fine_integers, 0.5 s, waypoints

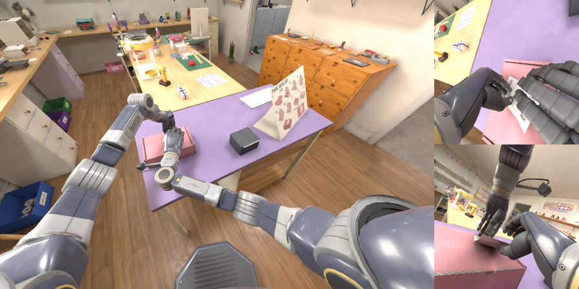R 615 115 926, 80 -2 -59, 58 -18 79, 29, tips 15 25 124, 21 69 126, 4 69 125, -13 70 122, -27 72 109. L 673 143 893, -20 11 -97, -84 49 23, 9, tips 15 -35 124, 21 -58 125, 4 -59 125, -12 -60 122, -28 -62 109. Base. Head -10 49. Camera 110 -12 1428, 64 -11 -76, -17 -99 0
61459,11453,92616,18321,15134,9107,2923,1503,2486,12412,2126,6894,12554,437,6925,12527,-1290,6981,12197,-2721,7191,10931,67266,14271,89346,14959,-26104,-2925,919,1549,-3459,12443,2087,-5844,12502,378,-5912,12514,-1208,-5973,12152,-2773,-6170,10901,0,0,0,-1659,8562

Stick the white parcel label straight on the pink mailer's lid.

61585,11853,92175,17817,15261,9585,2925,1515,2454,12418,2148,6899,12551,438,6933,12524,-1288,6988,12193,-2728,7207,10932,66956,15026,90517,14982,-26033,-2989,1231,1563,-3445,12445,2190,-6434,12601,374,-5945,12536,-1210,-5970,12155,-2766,-6168,10903,5,-2,0,-1639,8564
